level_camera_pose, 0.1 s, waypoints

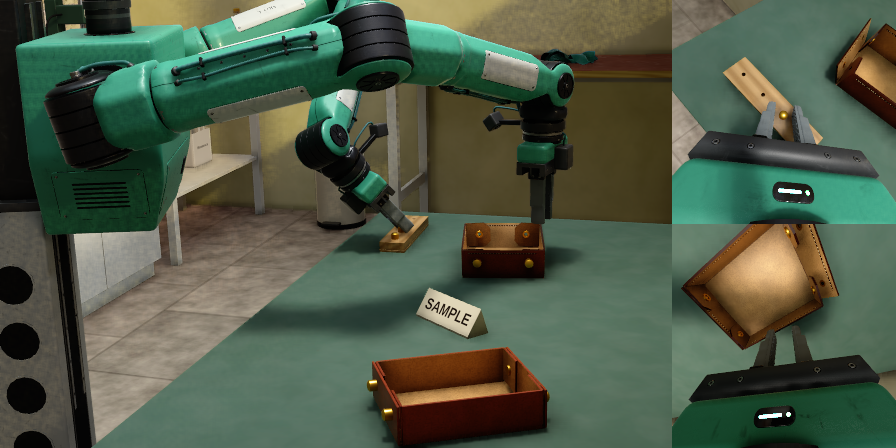R 312 423 1587, -1 100 0, 50 0 87, 24. L 95 468 1736, 63 74 23, 35 0 -94, 25. Base. Camera 503, -1 26 97, 100 4 0
R578606647499600500550500587024 L524617684563574523535500406025 B500500500

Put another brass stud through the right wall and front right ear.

R578606651499600500582501557026
